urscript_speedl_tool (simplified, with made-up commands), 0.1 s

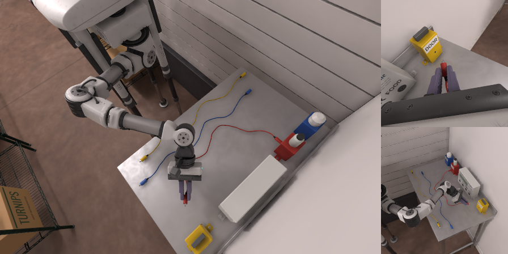R -86 702 62, -5 63 -78, -100 -2 5, 13. Base. Camera 803, -9 90 42, 100 10 0

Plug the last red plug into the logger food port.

speedl(in_tool([-0.046, -0.105, -0.051, 0.54, -0.05, -0.49]), a=5)
rq_move(255)
set_base([0.000, 0.000, 0.00])
